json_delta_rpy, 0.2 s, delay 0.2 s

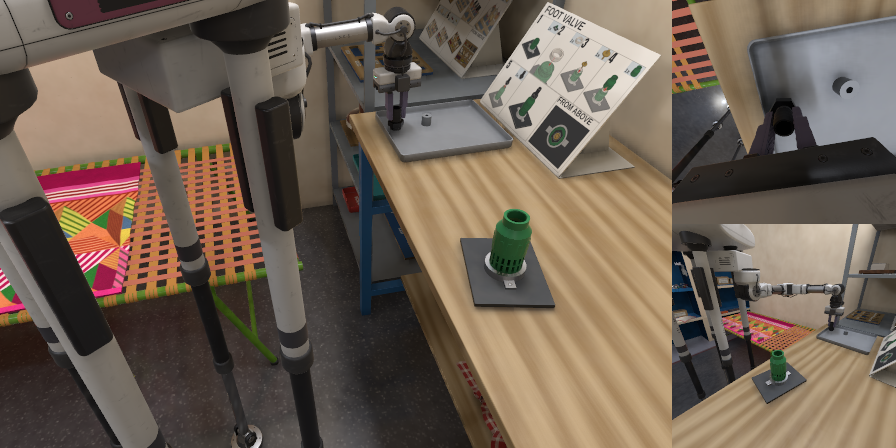R 742 126 56, 1 -1 -100, 87 -49 1, 24. Base. Camera -198 -593 621, 55 56 -62, 69 -72 -4

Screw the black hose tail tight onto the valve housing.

{"arm": {"position": {"x": -24.9, "y": -42.4, "z": 20.0}, "rotation": {"roll": -0.1, "pitch": 0.3, "yaw": 11.4}, "grip": 0.00}}
